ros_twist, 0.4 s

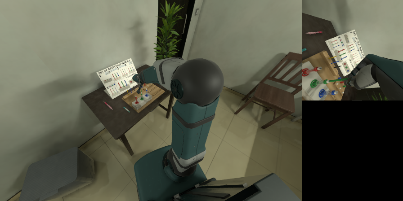R 607 30 235, 33 -30 -90, 86 49 15, 0, tips 15 38 125, 16 55 126, 6 43 69. Base. Camera 14 148 728, 62 -21 -75, -32 -95 0

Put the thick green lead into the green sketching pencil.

twist: {linear: {x: 0.008, y: -0.003, z: -0.013}, angular: {x: 0.00, y: 0.00, z: 0.00}}
gripper: {position: 0.000}
thumb: {thumb_x: 0.000, thumb_y: 0.000, thumb_z: 0.000}
index: {index_x: 0.000, index_y: 0.000, index_z: 0.000}
middle: {middle_x: 0.000, middle_y: 0.000, middle_z: 0.000}
cmd_vel: {linear: {x: 0.000, y: 0.000}, angular: {z: 0.000}}
